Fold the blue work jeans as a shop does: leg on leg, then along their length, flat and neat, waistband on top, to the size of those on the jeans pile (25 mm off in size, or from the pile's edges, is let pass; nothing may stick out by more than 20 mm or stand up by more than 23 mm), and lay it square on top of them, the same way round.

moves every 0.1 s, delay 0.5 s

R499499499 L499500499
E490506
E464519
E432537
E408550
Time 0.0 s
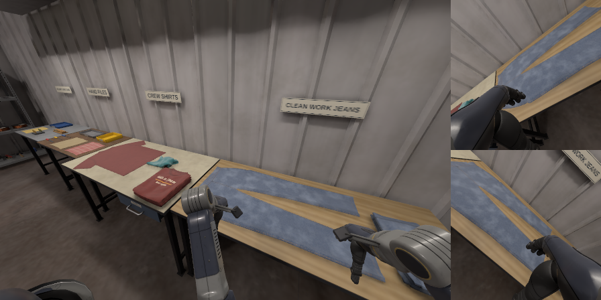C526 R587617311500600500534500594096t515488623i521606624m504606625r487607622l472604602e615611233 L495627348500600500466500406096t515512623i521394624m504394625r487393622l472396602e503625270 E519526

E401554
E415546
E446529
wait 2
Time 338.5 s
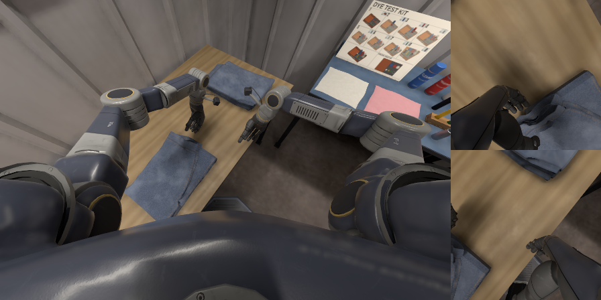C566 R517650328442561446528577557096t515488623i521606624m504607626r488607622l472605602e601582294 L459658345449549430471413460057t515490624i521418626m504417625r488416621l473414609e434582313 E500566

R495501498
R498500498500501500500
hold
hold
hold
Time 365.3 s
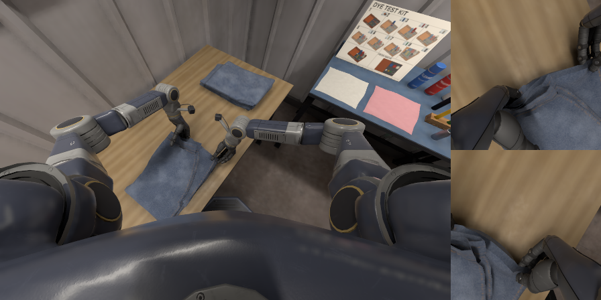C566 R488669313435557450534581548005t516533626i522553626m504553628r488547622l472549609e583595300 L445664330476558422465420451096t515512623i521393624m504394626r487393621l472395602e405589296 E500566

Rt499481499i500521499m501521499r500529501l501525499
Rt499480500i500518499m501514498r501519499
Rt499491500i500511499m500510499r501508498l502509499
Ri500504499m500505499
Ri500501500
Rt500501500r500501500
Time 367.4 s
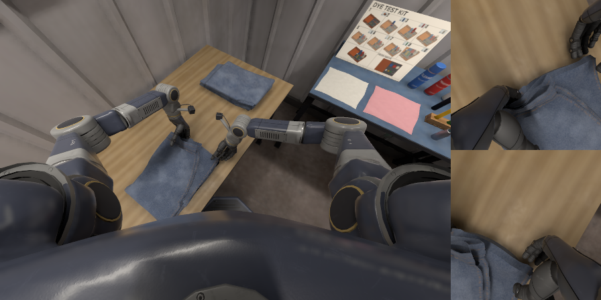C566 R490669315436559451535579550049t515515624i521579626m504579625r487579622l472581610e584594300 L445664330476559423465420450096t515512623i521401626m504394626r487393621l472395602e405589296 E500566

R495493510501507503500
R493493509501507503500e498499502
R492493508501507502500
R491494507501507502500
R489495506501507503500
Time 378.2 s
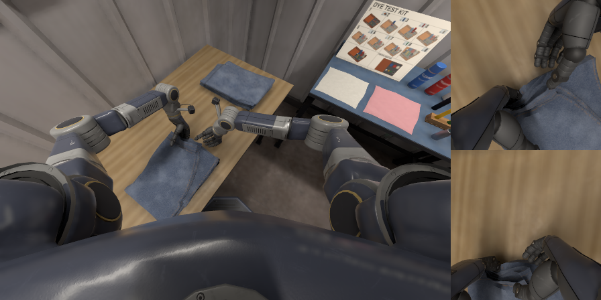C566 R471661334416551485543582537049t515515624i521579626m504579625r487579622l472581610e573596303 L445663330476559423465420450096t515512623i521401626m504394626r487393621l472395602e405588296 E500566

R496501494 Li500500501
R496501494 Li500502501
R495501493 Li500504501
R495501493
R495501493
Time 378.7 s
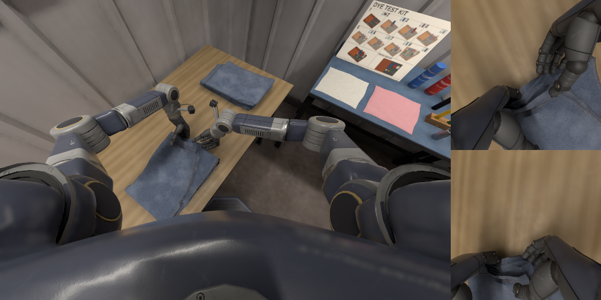C566 R468662331415551484543583536049t515515624i521579626m504579625r487579622l472581610e571597303 L445663330476559423465420450096t515512623i521401625m504394626r487393621l472395602e405588296 E500566

R496501493 Li500502501
R496501494
R497501494
R498501495 Li500501500
R498501496 Li501500500
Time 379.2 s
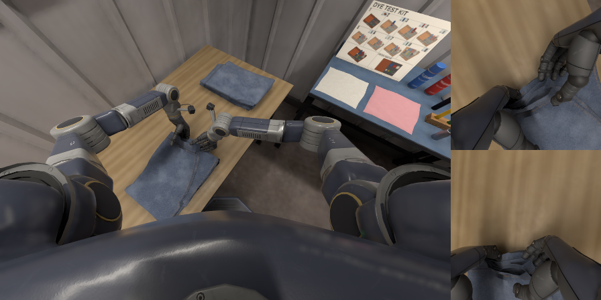C566 R465663328415551484543583536049t515515624i521579626m504579625r487579622l473581610e569598303 L445663330476559423465420451096t515512623i521403626m504394626r487393621l472395602e405589296 E500566

Li500499500
Li500499500
Li500499499
Rm500499500 Li500499499
Li500498499
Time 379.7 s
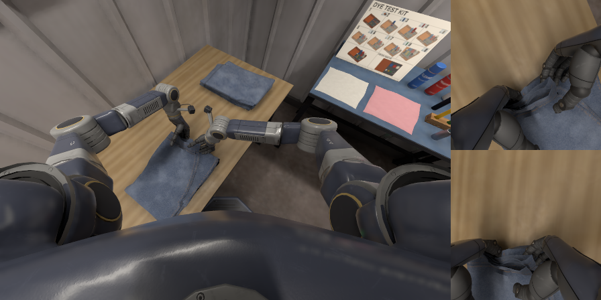C566 R463664325415551484543583536049t515515624i521579626m504579625r487579622l473581610e568599303 L445663330476559423465420450096t515512623i521404627m504394626r487393621l472395602e405589296 E500566

Rt500505500i500495500m500495500r500495500l500497499
Li500498500
R501499500t500505500i500494500m500495500r500495500l500496500 Li500495499
Rt500504500i500494500m500495500r500495500l500494500 Li500495499
R502500500t500504500i500494500m500495500r500495500l500494500
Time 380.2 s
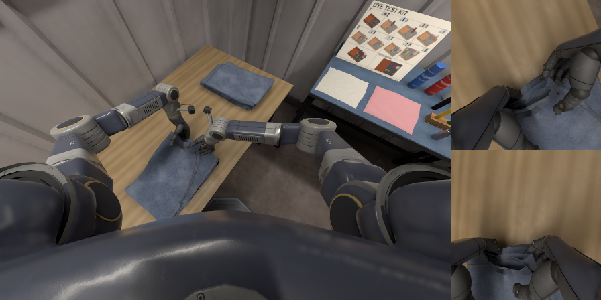C566 R463664325415551484543583536049t515515624i521579626m504579625r487579622l472581610e568599303 L445663330476559423465420451096t515512623i521401626m504394626r487393621l472395602e405589296 E500566

R502500500t500504500i500494500m500495500r500495500l500495500
Rt500504500i500493500m500495500r500495500l500495500
R501499500t500505500i500493500m500495500r500495500l500495500
R501499500501501500500t500505500i500493500m500495500r500495500l500495500
R502499500t500505500i500493499m500495500r500495500l500495500
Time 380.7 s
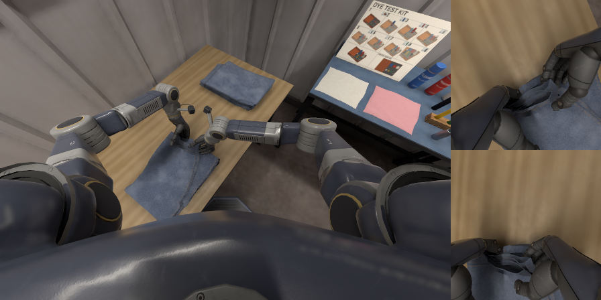C566 R463664325415551484543583536032t515523625i521569626m504570625r488570622l472572609e568599303 L445663330476559422465420451096t515512623i521394624m504394626r487393621l472395602e405589296 E500566

R502500499500500500500t500505500i500493499m500495500r500495500l500495500
Rt500505500i500494500m500495500r500495500l500495500
R501499500t500505500i500495500m500495500r500495500l500495500
Rt500506500i500494500m500495500r500495500l500495500
Rt500506500i500493499m500495500r500495500l500495500
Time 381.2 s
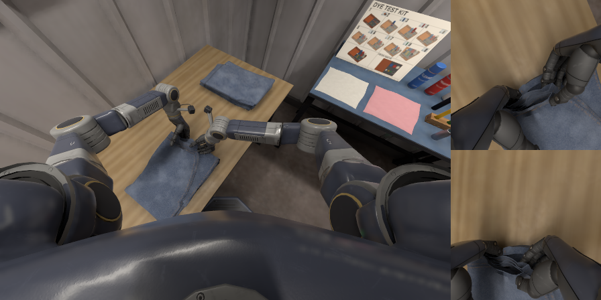C566 R464664326415551486543582537017t515529625i521559626m504563625r488563622l472565609e568599302 L445663330476559422465420451096t515512623i521394624m504394626r487393621l472395602e405589296 E500566

Rt500507499i500493498m500495500r500495500l500495500
Rm500494499r500494500l500495500
Rt500504499i499496499m500493499r500494500l500495500
Ri499497499m500493499r500495500l501495500
Rt500508498i499495499m500498499
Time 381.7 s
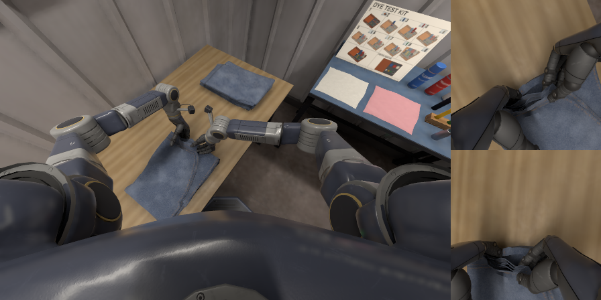C566 R464664326415551485543583537006t515534625i522553626m504556626r487555622l472557609e568599302 L445663330476559422465420451096t515512623i521394624m504394626r487393621l472395602e405589296 E500566

Rt500514496i499492497m500497497
Rt501519494i499490496m500496497
Rt501520494i499491497
hold
Ri499491497
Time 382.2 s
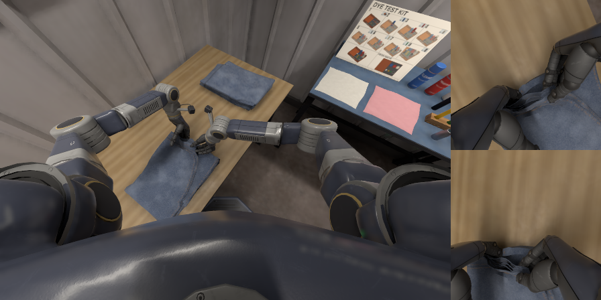C566 R464664326415551485543583537004t515533626i521552626m504552627r487548622l473549609e568599302 L445663330476559422465420451096t515512623i521394624m504394626r487393621l472395602e405589296 E500566

hold
R501499499
R501498499 L501499500
R502496499e501495503 L501499501
R503494499m501494497 L502499502
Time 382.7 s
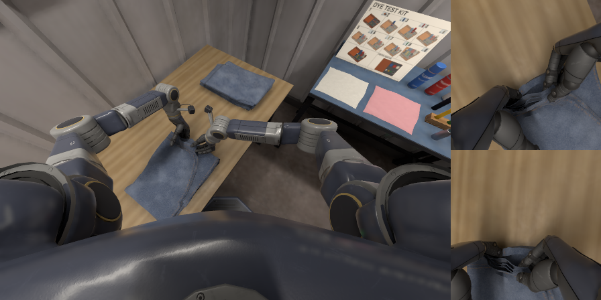C566 R464664326415551485543583537003t515534626i521552626m503553626r487548622l473549609e568599302 L445663330476559422465420451096t515512623i521394624m504394626r487393621l472395602e405589296 E500566

R504493499 L503499503
R505494498 L504499504501501500500
R506495498 L504499505
R507496497 L504500506
R507498497499499500500 L505500506
R508500497499498500500 L505499505
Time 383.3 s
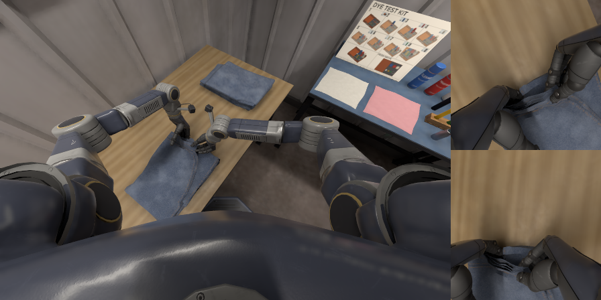C566 R465662326415551485543583537003t515534626i521552626m504553626r487548622l473549609e570598303 L446664331476558422465420451096t515512623i521395624m504394626r487393621l472395602e407588297 E500566

R509500497498497501500 L505499505
R508500496498496501500 L504499505
R508501496498496501500 L505499505
R508501497497496501500 L505499505
R508501497497496501500 L505499505
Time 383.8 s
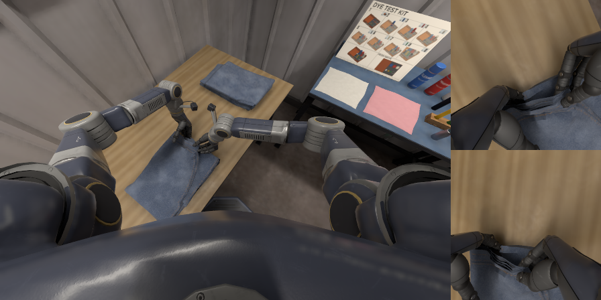C566 R468661325415551484543583536003t515534626i521552626m504553626r487547622l473549609e573597302 L448664335476559423465421450096t515512623i521395624m504394626r487393621l472395602e410588300 E500566

R508502497498496501500 L505499505
R508503497498496501500e505499499 L505499505
R507504497498496501500e504499500 L505499504
R506504498498496501500 L505499503e508496507
R506504498498496501500 L505499503
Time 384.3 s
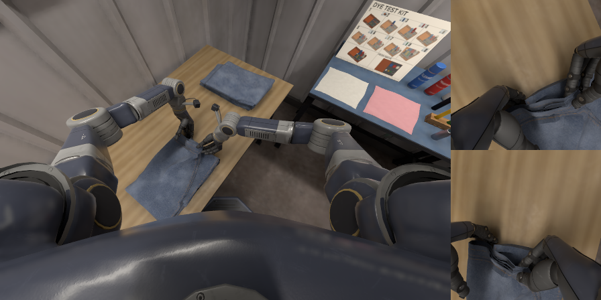C566 R472661324416548475538586535003t515534626i521552626m504553626r487547622l473549609e577598300 L450664338476559423465421450096t515512623i521395624m504394626r487393621l472395602e414588302 E500566

R505504498498497501500 L504499502
R503503498498498500500 L503500501
R502501498
R502500499500499500500
hold
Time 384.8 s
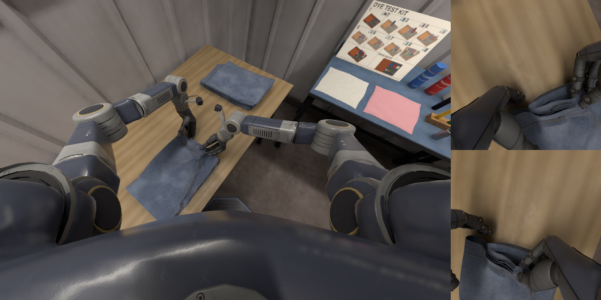C566 R476663322417545467534588535003t515534626i521551626m504553626r487547622l473549609e579598299 L453663341475559423465421450096t515512623i521395624m504394626r487393621l472395602e418586305 E500566

L501499499
hold
hold
Rt501514495i499495498m500498498r500504500l498504501
Rt500498499i500511501m500511500r499518502l497513502
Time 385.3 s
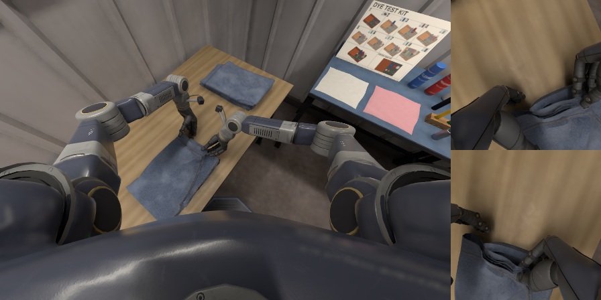C566 R476665322418544464533588534003t515534626i521551626m504553626r487547622l473549609e579598299 L454663342476559423465421450096t515512623i521395624m504394626r487393621l472395602e418586306 E500566

Rt500481500i500523501m500523501r499526501l499531501
Rt500475500i500525500m500524500r500526500l500527500
Rt500480499i499516498m500515498r501515498
Ri500511498m500510498r501509499l502509498
Ri500506499r501507499
Rt500499500r500507499l502505499
Rr500504499
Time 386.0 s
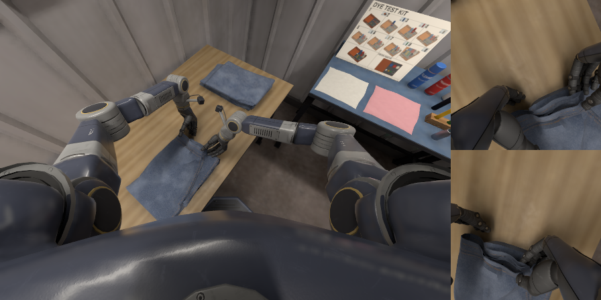C566 R476665322418544464533588534038t515519626i521572627m504573627r487572623l470576611e579598299 L453663342476559423465421450096t515512623i521395624m504394626r487393621l472395602e418586306 E500566

Rr500502500l500501500
hold
hold
Rl500499500
hold
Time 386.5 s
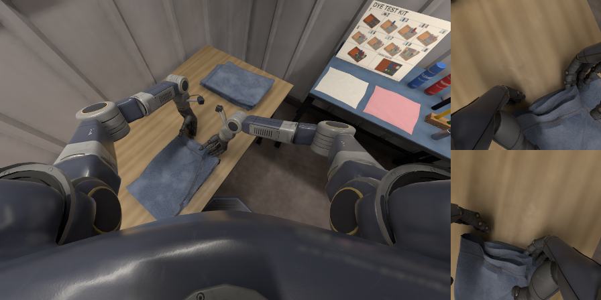C566 R476664322418544464533588534058t515510624i521583625m504583625r488584621l473585609e579598299 L453663342476559423465421450096t515512623i521395624m504394626r487393621l472395602e418586306 E500566

R501499500
R502499501501500500500
R503498504501500499500
R504497506501499499500r499500500
R506496507502499498500
R507496508503499498500r500499500
R508496506503497496500
R510497503504495494500
R510498499504494494500
R511499497504494495500
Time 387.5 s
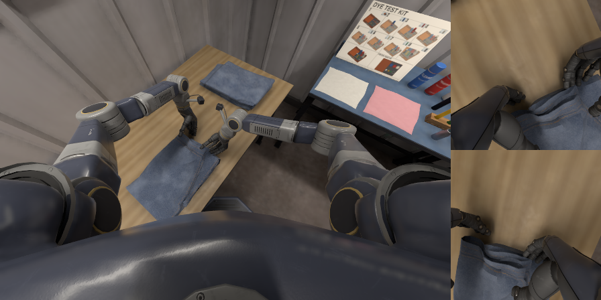C566 R478664325419547464534587536058t515510624i521583625m504583625r487584621l473585609e579597300 L453663342476559423465421450096t515512623i521395624m504394626r487393621l472395602e418586306 E500566

R511500495504495495500e504491504
R511501493504496495500e504491504
R510501493504498496500
R509502492504499497500
R508504490503499497500
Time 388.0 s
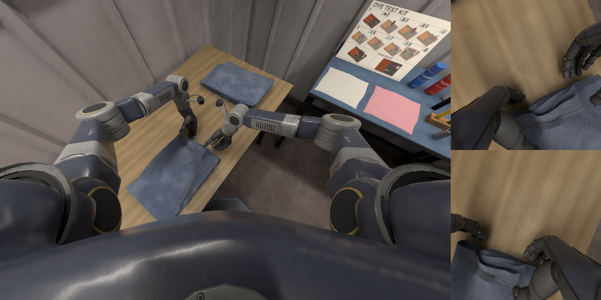C566 R483663327426556461538581544058t515510624i521583625m504583625r487583621l473585609e580593302 L453663342476559423465421450096t515512623i521395624m504394626r487393621l472395602e418586306 E500566

R507504489503500497500
R505505489504500497500
R502506489504500498500
R500506489503500498500
R499505490503500498500
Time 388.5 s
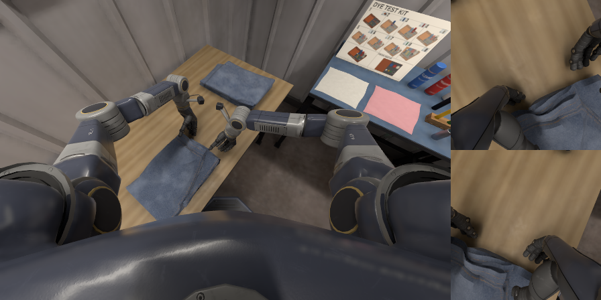C566 R489664323433564462542574552058t515510624i521583625m504583625r487583621l473585609e583590302 L453663342476559423465421450096t515512623i521395624m504394626r487393621l472395602e418586306 E500566

R498504491e497500501
R498502493501500499500
R499501496
hold
hold
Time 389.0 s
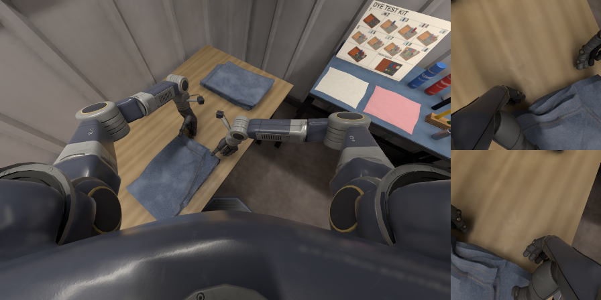C566 R491667318436569467545569557058t515510624i521583625m504583625r487583621l473585609e584592301 L453663342476559423465421450096t515512623i521395624m504394626r487393621l472395602e418586306 E500566

R500500499
R499501498
R497501497
R496501496
R496501495
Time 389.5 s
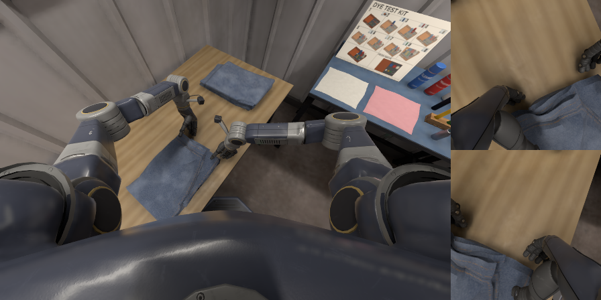C566 R490669316437571468546567558058t515510624i521583625m504583625r487583621l473585609e583592302 L453664342476559423465421450096t515512623i521395624m504394626r487393621l472395602e419586306 E500566

R496500495
R496500495
R496500494
R496499494
R496499494500500501500
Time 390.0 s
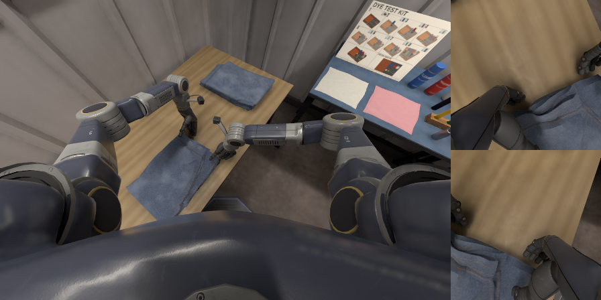C566 R488670314437571468546567557058t515510624i521583625m504583625r487583621l473585609e581593302 L453664342476559423465421450096t515512623i521395624m504394626r487393621l472395602e419586306 E500566

R497500495
R497500495
R497499494
R497499494499500501500
R497500494
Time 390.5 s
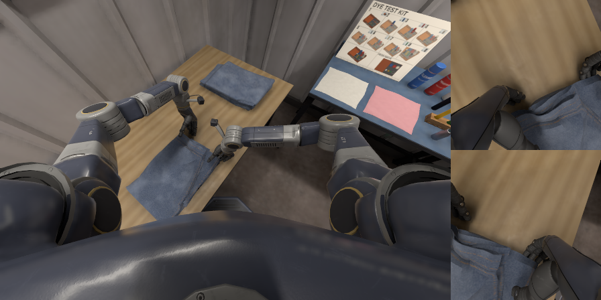C566 R486670312437570468546568557058t515510624i521583625m504583625r487583621l473585609e580594302 L453664342476559423465421450096t515512623i521395624m504394626r487393621l472395602e419586306 E500566

R497500494
R496499493e496499503
R496499493499500500500
R497500494m500499501
R497500494i500499500
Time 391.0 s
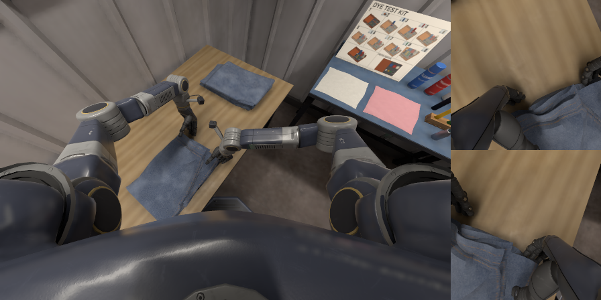C566 R484670310436570467545569557058t515510624i521583625m504583625r488583621l473585609e579595301 L453664342476559423465421450096t515512623i521395624m504394626r487393621l472395602e419586306 E500566

R497499494500500501500
R498499496
Rm500500499
hold
hold
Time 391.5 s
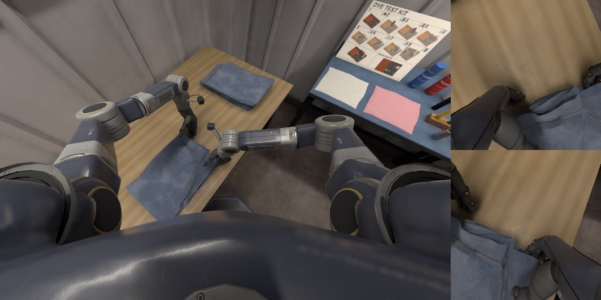C566 R482669307436569467545569556058t515510624i521583625m504583626r488583621l473585609e577595302 L453663342476559423465421450096t515512623i521395624m504394626r487393621l472395602e418586306 E500566

R502500500497500501500t500502500i500498500m500498500r500498500l500499500
R503500502495500502500t500505500i500495500m500495500r500495500l500496500
R503499504496500503500i500495500r500495500
R503499504496500503500t500505500i500495500m500495500r500495500l499496500
R503500503496500503500t500504500i500495500m500495500r500495500l499496500
R503500503496500503500t500504500i500495500m500495500r500495500l500496500
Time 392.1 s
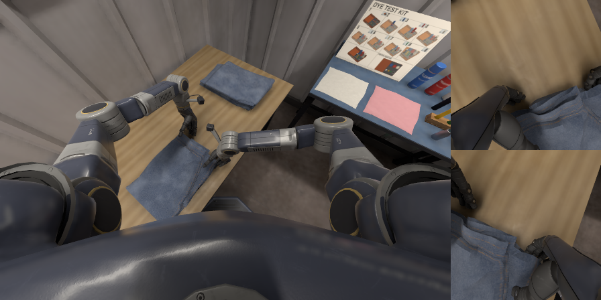C566 R482669306435568465545571555057t515510624i521583625m504583625r488583621l473585609e578596301 L453663342476559423465421450096t515512623i521395624m504394626r487393621l472395602e419586306 E500566

R503500502496500503500t500504500i500495500m500495500r500495500l500496500
R503500502497500502500t500504500i500495500m500495500r500495500l500496500
R502501502498500501500t500504500i500495500m500495500r500495500l500496500
R502501501t500505500i500495500m500495500r500495500l500496500
R502500501t499505500i500495500m500495500r500495500l500495500
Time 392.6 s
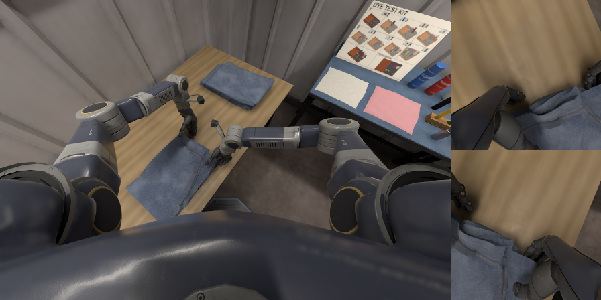C566 R483669308432561460540577549043t515518625i521575625m504575625r488574621l472578609e581596300 L453663342476559423465421450096t515512623i521395624m504394626r487393621l472395602e418586306 E500566

R501500501t499505500i500495500m500495500r500495500l500495500
R501500501t500505500i500495500m500495500r500495500l500495500
R502501501t500505500i500494500m500495500r500495500l500494500e500497502
Rt500505500i500494500m500495500r500495500l500494500
R501500500t500505500i500494500m500495500r500495500l500494500
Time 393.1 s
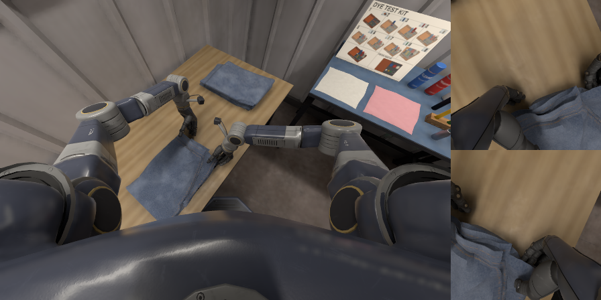C566 R484670310430558458539580546029t515524625i521568625m504567625r488566621l472571609e582596299 L453663342476559423465421450096t515512623i521395624m504394626r487393621l472395602e418586306 E500566

R502500500t500505500i500493500m500495500r500495500l500494500
R502500501t500506500i500493500m500494500r500495500l500494500
Rt500507499i500492499m500494499r500495500l500494500
Rt500508499i500491498m500493499r500495500l500494500
R500500499t500504499i500491498m500493499r500495500l500494500
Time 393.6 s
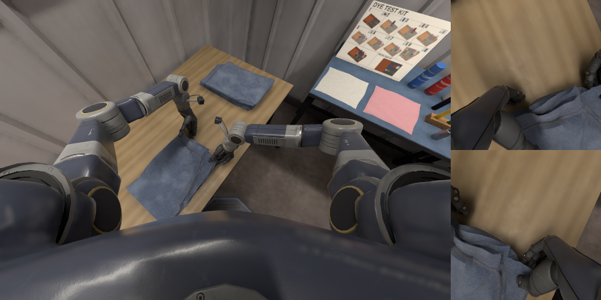C566 R485670311430558458539580546014t515531625i521560626m504560626r488558622l472562610e582596299 L453664342476559423465421450096t515512623i521395624m504394626r487393621l472395602e418586306 E500566

Ri499496499m500493499r500495500l500495500
Rm500492499
Rt501515497i499493498m500496498
Rt502523494i499491497m501495497
Rt503529491i499488495m501494495
